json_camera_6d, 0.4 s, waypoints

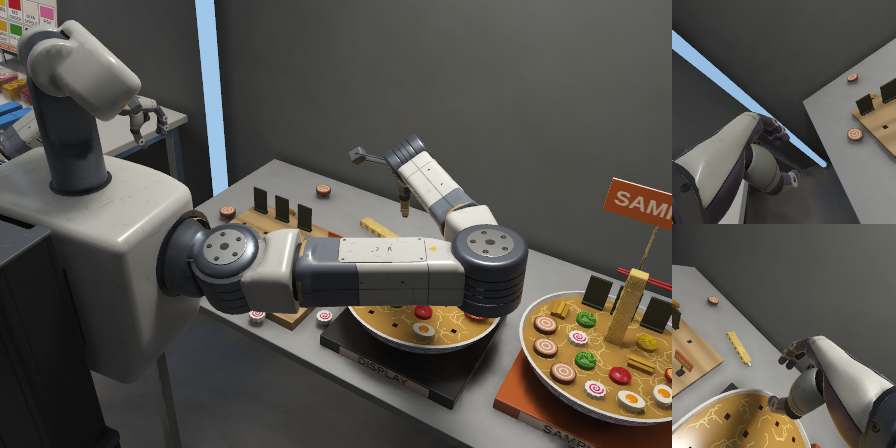R 154 -49 1258, 4 70 71, 32 -68 66, 51, tips 15 14 124, 24 79 126, 6 80 125, -10 40 66, -22 39 59. L -449 -213 1463, 6 71 70, -47 64 -61, 47, tips 15 -16 124, 23 -77 125, 6 -78 125, -10 -40 66, -21 -39 59. Base. Camera 888, 3 -83 -56
{"right": {"position": [0.154, -0.049, 1.258], "rotation": [-0.948, -0.201, 0.246, 0.315, -0.684, 0.657], "gripper": 0.051, "thumb": [0.015, 0.014, 0.124], "index": [0.024, 0.079, 0.126], "middle": [0.006, 0.080, 0.125], "ring": [-0.010, 0.040, 0.066], "little": [-0.022, 0.039, 0.059]}, "left": {"position": [-0.449, -0.213, 1.463], "rotation": [0.879, 0.292, -0.378, -0.473, 0.638, -0.607], "gripper": 0.047, "thumb": [0.015, -0.016, 0.124], "index": [0.023, -0.077, 0.125], "middle": [0.006, -0.078, 0.125], "ring": [-0.010, -0.040, 0.066], "little": [-0.021, -0.039, 0.059]}, "base": [0.000, 0.000, 0.000]}

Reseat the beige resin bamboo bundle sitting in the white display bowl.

{"right": {"position": [0.154, -0.049, 1.258], "rotation": [-0.948, -0.201, 0.245, 0.315, -0.684, 0.658], "gripper": 0.051, "thumb": [0.015, 0.014, 0.124], "index": [0.024, 0.080, 0.125], "middle": [0.006, 0.080, 0.125], "ring": [-0.010, 0.040, 0.066], "little": [-0.021, 0.039, 0.058]}, "left": {"position": [-0.449, -0.213, 1.463], "rotation": [0.878, 0.295, -0.378, -0.475, 0.639, -0.605], "gripper": 0.047, "thumb": [0.015, -0.016, 0.124], "index": [0.024, -0.078, 0.125], "middle": [0.006, -0.078, 0.125], "ring": [-0.010, -0.040, 0.066], "little": [-0.021, -0.039, 0.059]}, "base": [0.000, 0.000, -0.210]}
